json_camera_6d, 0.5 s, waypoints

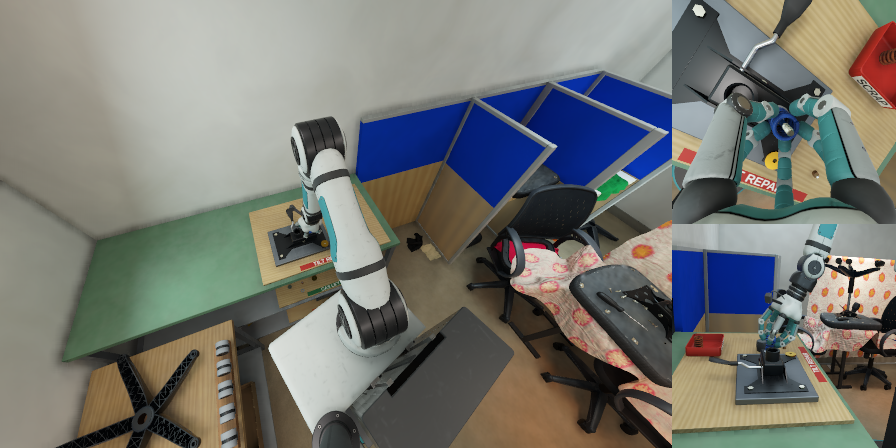R -130 12 1093, -16 23 96, 99 1 16, 31, tips 0 -23 145, 23 -8 146, 14 19 145, -14 21 146, -24 -8 145. Base. Camera 1813, 0 -60 -80
{"arm": {"position": [-0.130, 0.012, 1.093], "rotation": [-0.027, -0.974, 0.225, 0.987, 0.010, 0.163], "gripper": 0.031, "thumb": [0.000, -0.023, 0.145], "index": [0.023, -0.008, 0.146], "middle": [0.014, 0.019, 0.145], "ring": [-0.014, 0.021, 0.146], "little": [-0.024, -0.008, 0.145]}, "base": [0.000, 0.000, 0.000]}

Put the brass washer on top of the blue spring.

{"arm": {"position": [-0.130, 0.006, 1.085], "rotation": [-0.027, -0.974, 0.224, 0.987, 0.009, 0.161], "gripper": 0.049, "thumb": [0.000, -0.033, 0.146], "index": [0.031, -0.010, 0.146], "middle": [0.019, 0.026, 0.146], "ring": [-0.019, 0.027, 0.146], "little": [-0.032, -0.011, 0.146]}, "base": [-0.001, 0.000, 0.000]}
